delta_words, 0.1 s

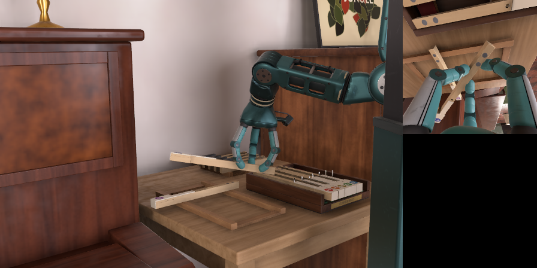R 120 273 1105, -16 98 -12, -4 -13 -99, 28, tips 0 -9 152, 25 14 152, -25 14 152. Base. Camera 371, 0 17 98, 100 2 0

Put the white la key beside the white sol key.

R right 12 up 6 away 14 tipnear 4 cw 26 tipleft 5 close 15t500513493i492496497m506496498 B500500500
